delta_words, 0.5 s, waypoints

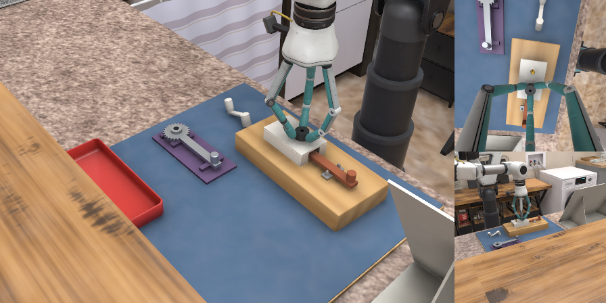R 120 545 698, 0 100 0, 97 0 25, 18, tips 0 -15 198, 13 8 199, -14 8 199. Camera 636, -1 64 76, 100 1 0

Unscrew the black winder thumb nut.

R right 1 near 1 ccw 74 close 15t500511496i483492494m517491493
